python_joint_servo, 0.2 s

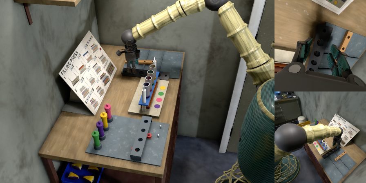R joints 142 21 11 88 -41 -61 15, 821 -386 75, 1 -21 -98, 5 -98 21, 59. Torso joints 476. Camera 405 997 1140, 21 -72 -66, -97 -25 -3
arm.servo_j([2.480, 0.363, 0.184, 1.537, -0.719, -1.062, 0.267])
arm.gripper.move(0.059)
torso.move(0.476)

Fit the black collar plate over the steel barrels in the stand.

arm.servo_j([2.470, 0.366, 0.173, 1.549, -0.723, -1.039, 0.277])
